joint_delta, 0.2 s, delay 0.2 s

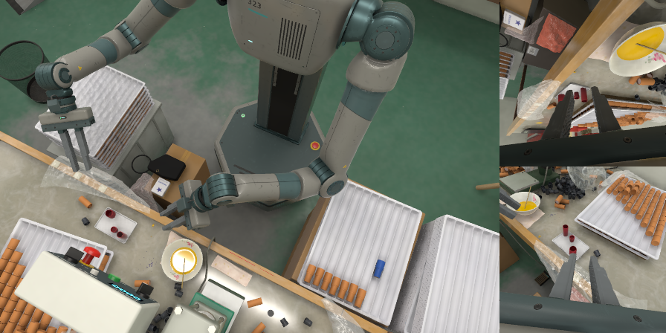R joints 4 37 15 115 -116 78 -25, 586 -399 168, 63 42 -66, 55 -83 0, 24. L joints 29 6 -44 104 -154 74 3, 614 -116 99, 44 -54 -71, 77 64 -1, 32. Torso joints 746. Base. Camera 699 189 1136, -31 -14 -94, -42 91 1

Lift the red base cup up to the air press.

R500500500501500500500500 L550374453293478381460500 B500500500
